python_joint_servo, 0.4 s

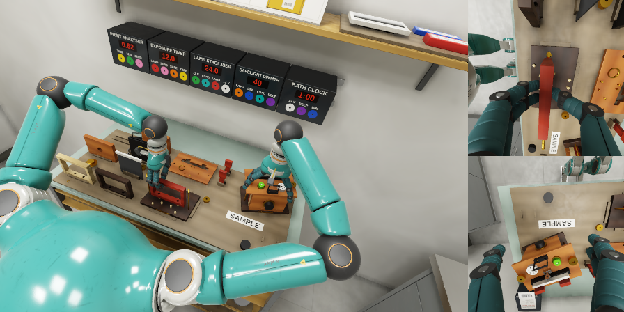R joints 138 98 -83 107 116 -107 -48, 427 -346 226, 0 0 -100, 0 100 0, 126, tips 0 -75 146, 12 74 147, -12 74 147. L joints 144 53 -91 115 -60 78 87, 384 25 134, -3 -2 -100, 100 0 -3, 12, tips 0 14 144, 12 -15 146, -12 -15 146. Torso joints 379. Base. Camera -101 -327 823, 72 15 -68, 32 -94 13
right.servo_j([2.409, 1.710, -1.443, 1.864, 2.022, -1.871, -0.840])
right.gripper.move(0.126)
right.move_thumb(0.000, -0.075, 0.146)
right.move_index(0.012, 0.074, 0.147)
right.move_middle(-0.012, 0.074, 0.147)
left.servo_j([2.510, 0.922, -1.588, 2.000, -1.051, 1.362, 1.516])
left.gripper.move(0.012)
left.move_thumb(0.000, 0.014, 0.144)
left.move_index(0.012, -0.015, 0.146)
left.move_middle(-0.012, -0.015, 0.146)
torso.move(0.379)
base.move(0.000, 0.000, 0.000)

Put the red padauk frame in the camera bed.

left.servo_j([2.494, 0.917, -1.598, 2.011, -1.073, 1.344, 1.524])
left.gripper.move(0.000)
left.move_thumb(0.000, -0.004, 0.135)
left.move_index(0.012, 0.000, 0.140)
left.move_middle(-0.012, 0.000, 0.140)
